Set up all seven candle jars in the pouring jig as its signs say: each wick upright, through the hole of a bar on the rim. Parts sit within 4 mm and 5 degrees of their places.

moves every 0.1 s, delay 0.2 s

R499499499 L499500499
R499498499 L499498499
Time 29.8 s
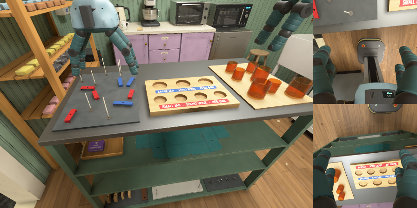C538 R562516315500600500400500495112t519434631i519566631m481566631r481434631e591499254 L470536331500600500600500504112t519566631i519434631m481434631r481566631e429500269

R499493499e499493501 L499493499e501494501
R499486498e500486501 L500486498e500486501
R500478498e500478501 L500478498e500478501
R500472498e498474501 L500471498e501475501
R500467499e496472502 L499467499e503474501
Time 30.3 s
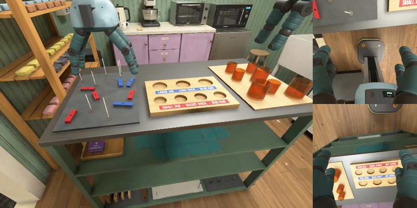C538 R562516315500600500400500496112t519434631i519566631m481566631r481434631e591497254 L470535331500600500600500504112t519566631i519434631m481434631r481566631e429499269

R499469499e497473502 L499469499e502474501
R499472499e499474502 L499472499e501474501
R499473499e499474501 L500473499e501474501
R499472499e499474501 L500473499e501474501
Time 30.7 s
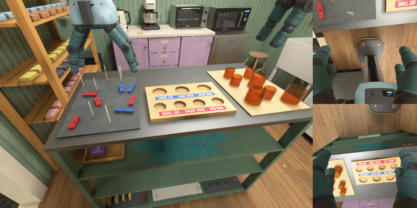C538 R562514315500600500400500495112t519434631i519566631m481566631r481434631e590498255 L470534331500600500600500504112t519566631i519434631m481434631r481566631e429500269

R499473498e499473501 L500473498e500474501
R499474498e500474501 L499474498e500474501
R500474498e500474501 L499474499e500475501
R500474499e500474501 L499474499e500475501
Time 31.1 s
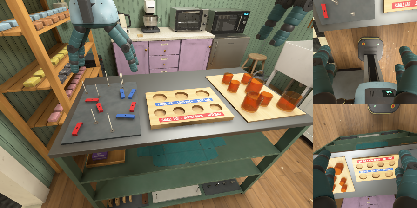C538 R562514315500600500400500495112t519434631i519566631m481566631r481434631e590497255 L470534331500600500600500504112t519566631i519434631m481434631r481566631e429499269

R500474499e500474501 L499474499e500475501
R499473499e499474501 L499474499e500474501
R499476498e501474501 L499476498e500474501
R499481498e503477500 L499481498e498476500
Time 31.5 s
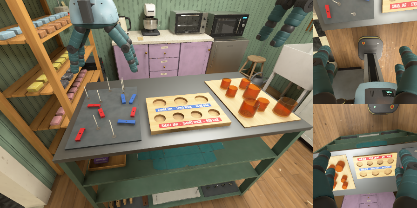C538 R563514315500600500400500496112t519434631i519566631m481566631r481434631e590497254 L470534331500600500600500504112t519566631i519434631m481434631r481566631e429499269

R499489498e503485500 L499489498e498484500
R499495499
hold
hold
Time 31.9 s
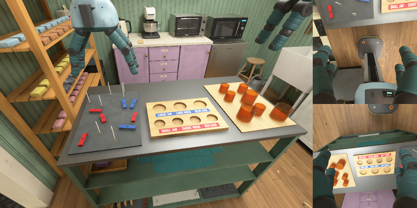C538 R562516315500600500400500496112t519434631i519566631m481566631r481434631e591499254 L470536331500600500600500504112t519566631i519434631m481434631r481566631e428500269

hold
hold
L493503493501500500500e488502498
L485509488502500500500e474503494
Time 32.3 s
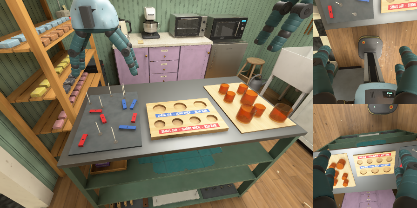C538 R562516315500600500400500496112t519434631i519566631m481566631r481434631e591499254 L470536331500600500600500504112t519566631i519434631m481434631r481566631e428500269

L474515481503500500500e459505488
L466521476504500500500e449510485
L460525471504500500500e440519483
L456527468505500500500e438525479
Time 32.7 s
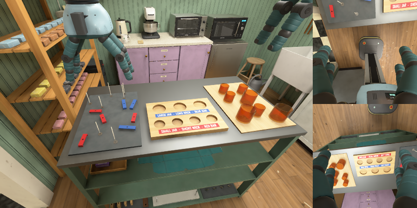C538 R562516315500600500400500495112t519434631i519566631m481566631r481434631e591499254 L464539327500600502600500504112t519566631i519434631m481434631r481566631e416502265

L454529467505500500500e439532477
L454529466505500500500e444537474
L455530466504500500500e447544474
L455530466504500501500e452548471
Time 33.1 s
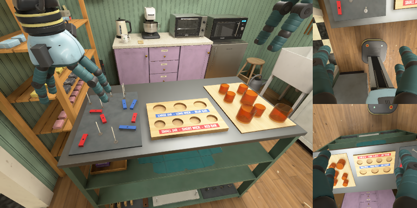C538 R562516315500600500400500496112t519434631i519566631m481566631r481434631e591499254 L450549317500600509600500504112t519566631i519434631m481434631r481566631e395512257

L454530467504500501500e457554470
L454529467504500501500e463559468
L455528467504500501500
L458527469504500501500
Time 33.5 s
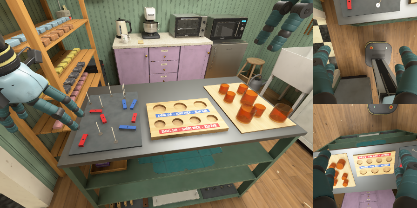C538 R562516315500600500400500495112t519434631i519566631m481566631r481434631e591499255 L432561304500599516600499504112t519566631i519434631m481434631r481566631e379530246

L465524473503500501500
L473519479502500501500
L483511487
hold
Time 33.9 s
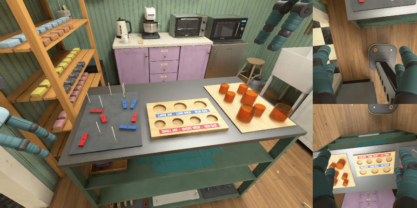C538 R562516315500600500400500496112t519434631i519566631m481566631r481434631e591499255 L420569296500598521600499504112t519566631i519434631m481434631r481566631e372551234

hold
hold
hold
hold
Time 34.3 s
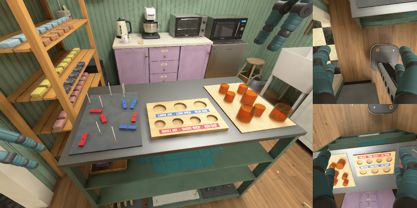C538 R562516315500600500400500496112t519434631i519566631m481566631r481434631e591499255 L417571294499598521600500504112t519566631i519434631m481434631r481566631e372554233

hold
L501499498
L501498498
hold
L500499498
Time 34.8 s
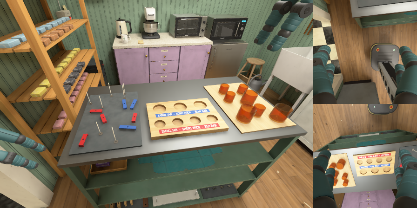C538 R562516315500600500400500496112t519434631i519566631m481566631r481434631e591499255 L417571293499598521600500504112t519566631i519434631m481434631r481566631e372554233

hold
hold
hold
B502498500
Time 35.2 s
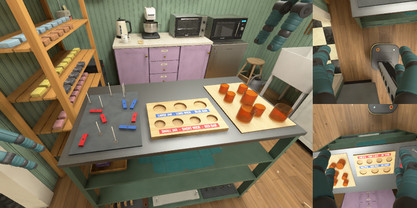C538 R562516315500600500400500496112t519434631i519566631m481566631r481434631e591499255 L417571293499598521600500504112t519566631i519434631m481434631r481566631e372554233

B509493500
B519486501
B529478501
B538471501
B545466501
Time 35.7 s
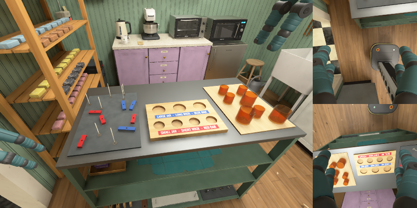C538 R563515315500600501400500496112t519434631i519566631m481566631r481434631e593499257 L417571294500598522600499504112t519566631i519434631m481434631r481566631e373554235

B549463501
B551461501
B552460501
B551461501
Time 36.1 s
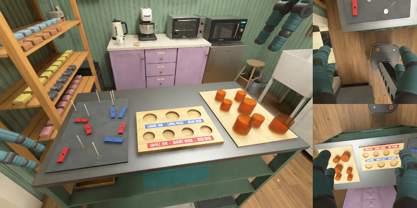C538 R563516315500600500400500496112t519434631i519566631m481566631r481434631e593499258 L417571293499598521600500504112t519566631i519434631m481434631r481566631e374554235

B547464501
B541469501
B534474501
B525481501
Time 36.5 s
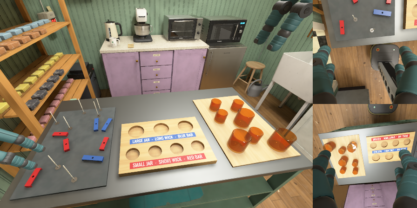C538 R562516315500600500400500496112t519434631i519566631m481566631r481434631e592498256 L417571293499598521600500504112t519566631i519434631m481434631r481566631e373554234

B515489500
hold
hold
hold
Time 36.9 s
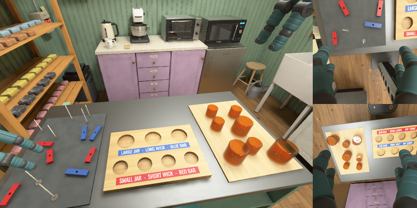C538 R562516314500600500400500496112t519434631i519566631m481566631r481434631e590498253 L417571292499598521600500504112t519566631i519434631m481434631r481566631e371554231

hold
L502500502
hold
hold
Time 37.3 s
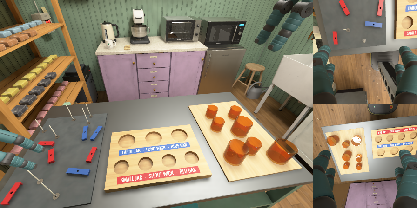C538 R562516315500600500400500495112t519434631i519566631m481566631r481434631e592499255 L417571293500598521600500504112t519566631i519434631m481434631r481566631e372554233

hold
hold
hold
hold
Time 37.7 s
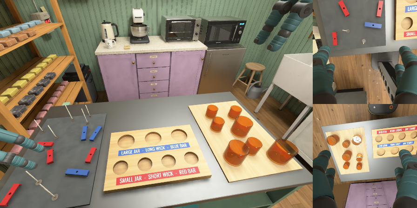C538 R562516315500600500400500496112t519434631i519566631m481566631r481434631e591499255 L417571293499598521600500504112t519566631i519434631m481434631r481566631e372554233

hold
R502500499
R504500498501497500500
R509502499501494501500
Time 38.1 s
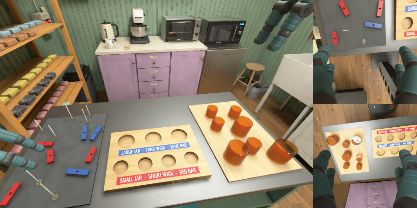C538 R562516315500600500400500496112t519434631i519566631m481566631r481434631e591499255 L417571293499598521600500504112t519566631i519434631m481434631r481566631e372554233

R515504500502489501500e509504496
R522507501503484501500e513506493
R528509502504479501500e516508490
R533512502505474501500e520511489
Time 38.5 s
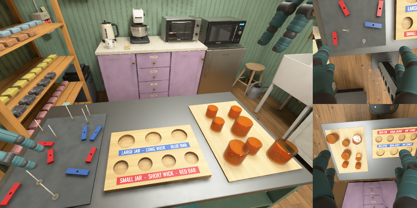C538 R567517315499600502401499484112t519434631i519566631m481566631r481434631e594500253 L417571293499598521600500504112t519566631i519434631m481434631r481566631e372554233

R536516501505469501500e523514489
R539520501506464500500e526517487
R540525502506459500500e527521487
R541529502508455499500e528525487
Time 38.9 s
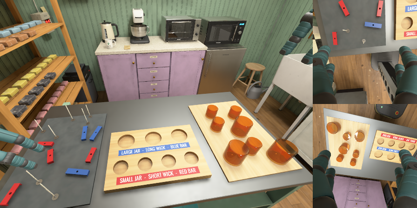C538 R577521317496600506410499456112t519434631i519566631m481566631r481434631e602505249 L417571293499598521600500504112t519566631i519434631m481434631r481566631e372554233

R539534502508451498500e529529487
R536539503510447497500e529532488
R531543504510443497500e528535489
R524547505512439496500e526539491
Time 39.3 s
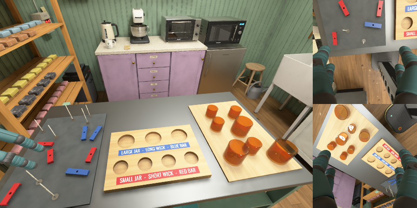C538 R591532318491599512447506416112t519434631i519566631m481566631r481434631e612514245 L417571293499598521600500504112t519566631i519434631m481434631r481566631e372554233

R517549506513436495500e524542494
R509551507515434494500e521543496
R500550509516433493500e518544499
R491550510518433493500e515545502
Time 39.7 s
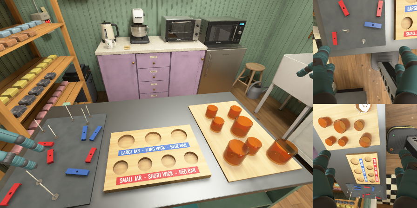C538 R599549320484597518517520404112t519434631i519566631m481566631r481434631e621529242 L417571293499598521600500504112t519566631i519434631m481434631r481566631e372554233

R485553509517433492500e512547506
R481557507516433491500e509548509
R477558506515434490500e505548513
R471554505515437490500e502545514
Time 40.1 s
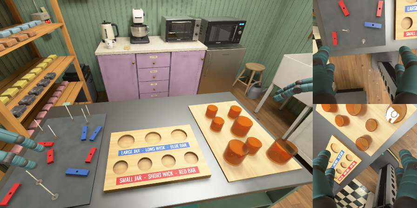C538 R596567324477595521582531452112t519434631i519566631m481566631r481434631e626545244 L417571293499598521600500504112t519566631i519434631m481434631r481566631e372554233

R467548504515440491500
R464541503515444492500
R463534502515448494500
R464527501514453495500
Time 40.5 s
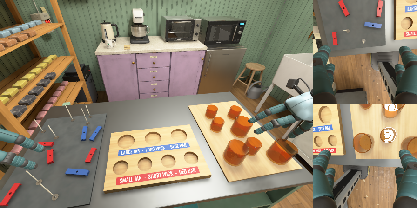C538 R586586326473594518594522527112t519434631i519566631m481566631r481434631e626560248 L417571293499598521600500504112t519566631i519434631m481434631r481566631e372554233

R467521500513460496500
R471516500511466496500
R477512499509474497500
R483508499507481498500
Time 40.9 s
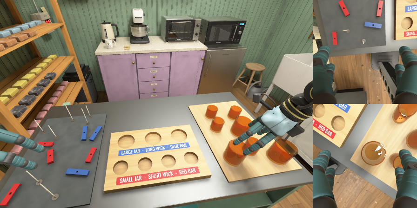C538 R572596327469593518562506578112t519434631i519566631m481566631r481434631e624570253 L417571293499598521600500504112t519566631i519434631m481434631r481566631e372554233

R490504499504489500500
R496501499502495500500
hold
hold
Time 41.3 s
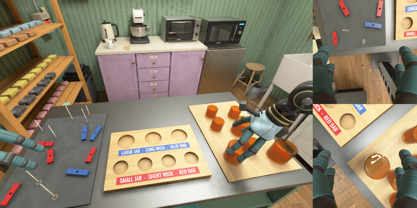C538 R568599327467593518548500588112t519434631i519566631m481566631r481434631e623573255 L417571293499598521600500504112t519566631i519434631m481434631r481566631e372554233

hold
hold
R500499498
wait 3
R502501507t500508500i500492500m500492500r500508500
R503503518t500512500i500488500m500488500r500512500
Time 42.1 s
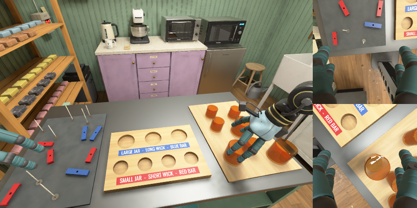C538 R568599327467593518548500588112t519434631i519566631m481566631r481434631e623572255 L417571293499598521600500504112t519566631i519434631m481434631r481566631e372554233

R504505531t500511500i500489500m500489500r500511500
R504507541t500511499i500489499m500489499r500511499
R505508550t500511500i500489500m500489500r500511500
R505509555t500511500i500489500m500489500r500511500
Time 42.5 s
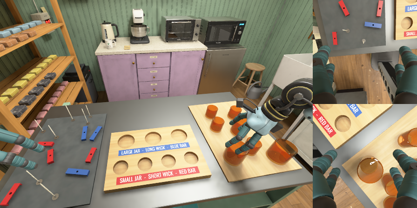C538 R569600336467593517547501588089t519448631i519553631m481553631r481447631e618578263 L417571293499598521600500504112t519566631i519434631m481434631r481566631e372554233

R506509557t500512500i500488500m500488500r500512500
R506509556t500501500i500499500m500499500r500501500
R506508551t500508499i500488499m500488499r500512499
R505507544t500504500i500496500m500496500r500504500
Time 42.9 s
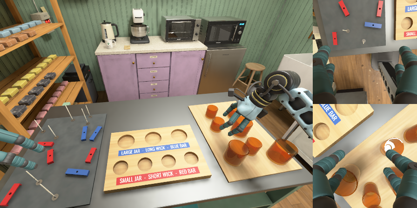C538 R571603355466593516547502588065t519460631i519541631m481541631r481459631e608580277 L417571293499598521600500504112t519566631i519434631m481434631r481566631e372554232

R504506535t500504500i500495500m500495500r500505500
R503504526t500509499i500487498m500487498r500513498
R502502515t500499500i500499500m500499500r500501500
Rt500498500i500502500m500502500r500498500
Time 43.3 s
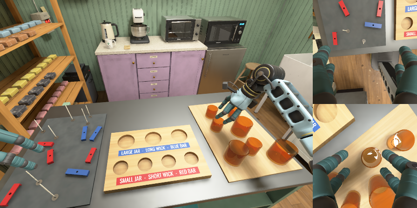C538 R573606369467593517547501588052t519466631i519534631m481534631r481466631e600578287 L417571293499598521600500504112t519566631i519434631m481434631r481566631e372554232

hold
hold
hold
R501509499
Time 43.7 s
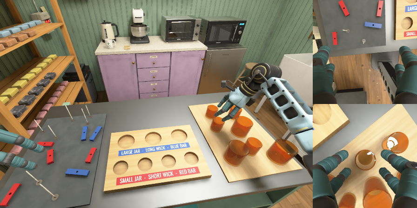C538 R573606371467593518547500588055t519464631i519536631m481536631r481464631e599577288 L417571293499598521600500504112t519566631i519434631m481434631r481566631e372554232

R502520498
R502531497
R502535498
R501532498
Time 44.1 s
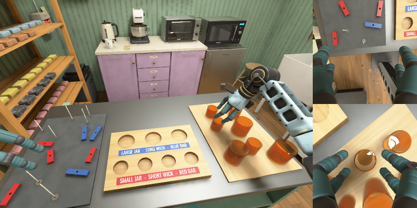C538 R573612371467593518548500588055t519464631i519536631m481536631r481464631e599579287 L417571293499598521600500504112t519566631i519434631m481434631r481566631e372554232

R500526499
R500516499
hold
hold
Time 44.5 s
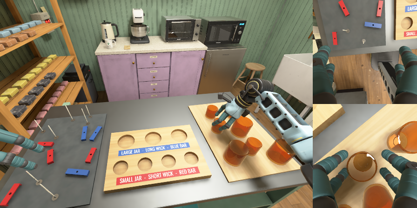C538 R573622371467593517548500588055t519464631i519536631m481536631r481463631e599582285 L417571293499598521600500504112t519566631i519434631m481434631r481566631e372554232

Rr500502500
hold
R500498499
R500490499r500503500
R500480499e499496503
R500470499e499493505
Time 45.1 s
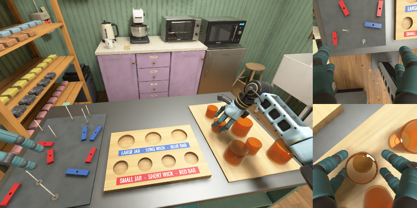C538 R573622371467593518548500588055t519464631i519536631m481536631r481463631e599582285 L417571293499598521600500504112t519566631i519434631m481434631r481566631e372554232

R500464499
R500466499r500501500
R501471499r500499500
R501483499r500499500
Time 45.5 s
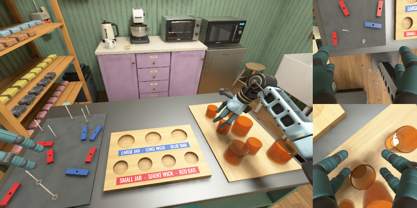C538 R573611371467593518548500588056t519464631i519536631m481536631r481465631e599579287 L417570293499598521600500504112t519566631i519434631m481434631r481566631e372554232

hold
hold
R500499499
hold
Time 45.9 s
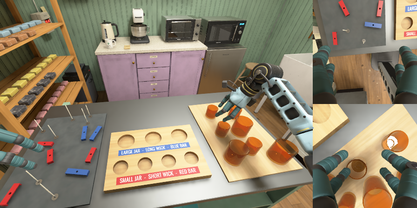C538 R574606371467593518548500588056t519464631i519536631m481536631r481464631e599577288 L417570293499598521600500504112t519566631i519434631m481434631r481566631e372554232

R500499498500499500500
R502499494499496497500
R503499489497492494500
R505499486496489492500
R505499484496487491500
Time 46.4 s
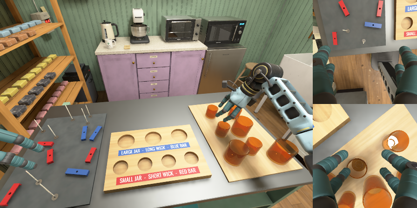C538 R574606369469594515544500590056t519464631i519536631m481536631r481464631e599577288 L417570293499598521600500504112t519566631i519434631m481434631r481566631e372554232

R505499484497487491500
R505499486497488492500
R503500490498492494500
hold
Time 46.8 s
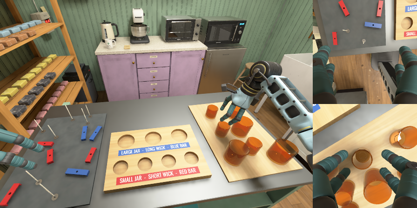C538 R576606364478597507530500595056t519464631i519536631m481536631r481464631e600575288 L417570293499598521600500504112t519566631i519434631m481434631r481566631e372554232

hold
hold
R500509498
R500520498
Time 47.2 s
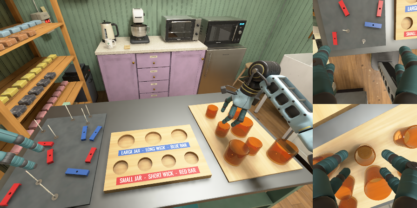C538 R576606363480598506527500596056t519464631i519536631m481536631r481464631e600575288 L417570293499598521600500504112t519566631i519434631m481434631r481566631e372554232

R500531498
R501535499
R501532499
R500526499
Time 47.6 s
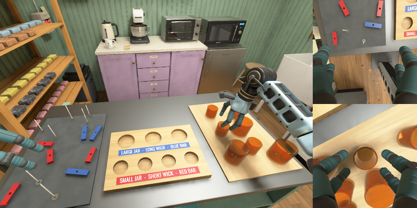C538 R576615363480598505527500596056t519464631i519536631m481536631r481464631e600578286 L417570293499598521600500504112t519566631i519434631m481434631r481566631e372554232

R500515499
hold
hold
hold
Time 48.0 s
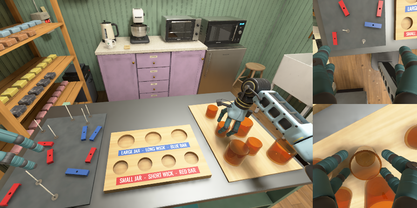C538 R576622363480598505527500596056t519464631i519536631m481536631r481464631e600580285 L417570293499598521600500504112t519566631i519434631m481434631r481566631e372554232

Rt500506500i500494500m500494500r500506500
Rt500503500i500495500m500495500r500505500
Rt500512498i500481496m500481496r500519496
Rt500505500i500495500m500495500r500505500
Rt500504501i500501501m500497501r500500501
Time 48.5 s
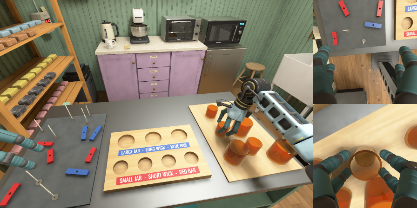C538 R576622363480598506527500596043t519470631i519529631m481529631r481471631e600580285 L417570293499598521600500504112t519566631i519434631m481434631r481566631e372554232

Rt500507499i500488498m500488498r500513498
Rt500518494i500470489m500471489r500530489
Rt500526489i500459480m500460480r500540480
R500498499t500521493i500465485m500466485r500534485
